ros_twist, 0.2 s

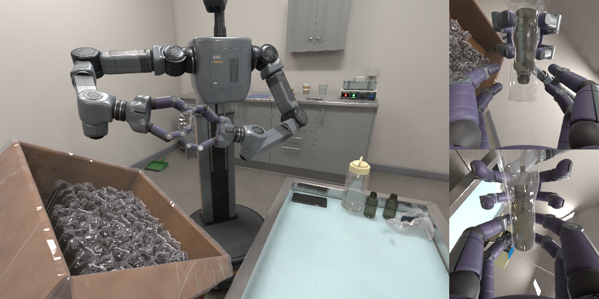R 520 -271 441, 10 96 -25, -39 27 88, 28, tips 22 -26 176, 22 22 175, -22 22 175, -22 -25 175. L 453 -268 410, -9 -96 26, -37 27 89, 90, tips 22 54 176, 22 -55 176, -22 -55 176, -22 55 176. Camera 1244 -386 619, -89 29 -36, 32 95 -3

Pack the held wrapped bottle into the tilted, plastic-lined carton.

right_twist: {linear: {x: 0.004, y: 0.002, z: -0.001}, angular: {x: 0.00, y: 0.00, z: 0.00}}
right_gripper: {position: 0.013}
right_thumb: {thumb_x: 0.000, thumb_y: 0.000, thumb_z: 0.000}
right_index: {index_x: 0.000, index_y: 0.000, index_z: 0.000}
right_middle: {middle_x: 0.000, middle_y: 0.000, middle_z: 0.000}
right_ring: {ring_x: 0.000, ring_y: 0.000, ring_z: 0.000}
left_twist: {linear: {x: 0.013, y: 0.112, z: -0.029}, angular: {x: 0.00, y: 0.00, z: 0.00}}
left_gripper: {position: 0.090}
left_thumb: {thumb_x: 0.000, thumb_y: 0.000, thumb_z: 0.000}
left_index: {index_x: 0.000, index_y: 0.000, index_z: 0.000}
left_middle: {middle_x: 0.000, middle_y: 0.000, middle_z: 0.000}
left_ring: {ring_x: 0.000, ring_y: 0.000, ring_z: 0.000}
